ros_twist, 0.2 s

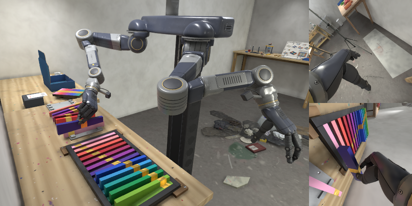R 499 -46 962, 72 0 -69, 0 100 0, 2, tips 15 34 124, 16 58 125, 7 45 63, -10 43 56, -22 42 51. L 91 570 999, 4 -4 -100, -4 -100 4, 96, tips 15 12 123, 21 -106 124, 4 -106 125, -13 -107 122, -28 -104 102. Base. Camera 730 743 1371, -59 -71 -38, -78 62 3

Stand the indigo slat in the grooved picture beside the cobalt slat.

right_twist: {linear: {x: -0.036, y: 0.325, z: 0.000}, angular: {x: 0.00, y: 0.00, z: 0.00}}
right_gripper: {position: 0.000}
right_thumb: {thumb_x: 0.000, thumb_y: 0.000, thumb_z: 0.000}
right_index: {index_x: 0.000, index_y: 0.000, index_z: 0.000}
right_middle: {middle_x: 0.000, middle_y: 0.000, middle_z: 0.000}
right_ring: {ring_x: 0.000, ring_y: 0.000, ring_z: 0.000}
right_little: {little_x: 0.000, little_y: 0.000, little_z: 0.000}
left_twist: {linear: {x: 0.000, y: 0.002, z: -0.001}, angular: {x: 0.00, y: 0.00, z: 0.00}}
left_gripper: {position: 0.096}
left_thumb: {thumb_x: 0.000, thumb_y: 0.000, thumb_z: 0.000}
left_index: {index_x: 0.000, index_y: 0.000, index_z: 0.000}
left_middle: {middle_x: 0.000, middle_y: 0.000, middle_z: 0.000}
left_ring: {ring_x: 0.000, ring_y: 0.000, ring_z: 0.000}
left_little: {little_x: 0.000, little_y: 0.000, little_z: 0.000}
cmd_vel: {linear: {x: 0.000, y: 0.000}, angular: {z: 0.00}}
